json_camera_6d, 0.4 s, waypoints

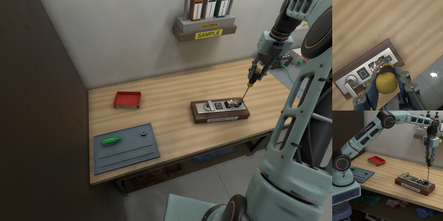R 406 -163 733, 0 59 81, 98 15 -11, 31. Base. Head 12 51. Camera 735, 0 -63 -78
{"arm": {"position": [0.406, -0.163, 0.733], "rotation": [0.191, -0.793, 0.579, 0.982, 0.154, -0.113], "gripper": 0.031}, "base": [0.000, 0.000, 0.000], "head": [0.210, 0.891]}

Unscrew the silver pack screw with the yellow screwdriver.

{"arm": {"position": [0.410, -0.161, 0.736], "rotation": [-0.691, -0.590, 0.418, 0.722, -0.534, 0.440], "gripper": 0.000}, "base": [0.000, 0.000, 0.000], "head": [0.208, 0.890]}
